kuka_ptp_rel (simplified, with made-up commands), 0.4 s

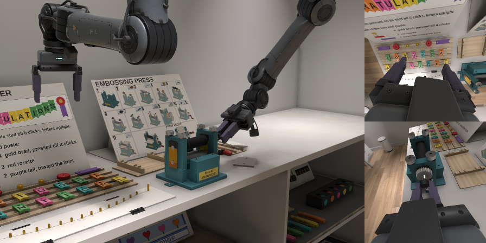R joints -1 50 -56 77 -37 30 -9, 192 -195 105, 0 87 -50, 100 0 0, 21. L joints -9 0 1 112 -2 -97 -15, 400 246 253, 10 0 -99, -29 -96 -3, 94. Torso joints 785. Base. Camera -635 790 413, 70 -69 -20, -70 -71 1

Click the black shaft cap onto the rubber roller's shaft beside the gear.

R: PTP_REL {A1 -0.10, A2 -0.34, A3 0.04, A4 0.43, A5 0.20, A6 -0.68, A7 0.26}
R: GRIP(0.1)
